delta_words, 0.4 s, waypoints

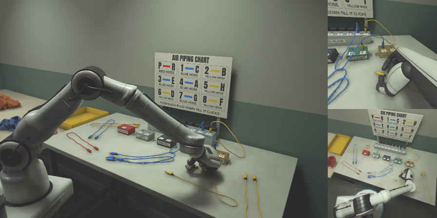R 160 593 990, -22 87 44, 89 -1 46, 10, tips 24 45 154, 25 89 157, 8 62 105, -14 57 94, -30 55 84. Base. Camera 596, 0 30 95, 100 -1 0

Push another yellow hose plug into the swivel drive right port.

R left 1 down 7 away 2 tipaway 0 close 1t500500500i500500500m500500500r500500500l500500500 B500500500
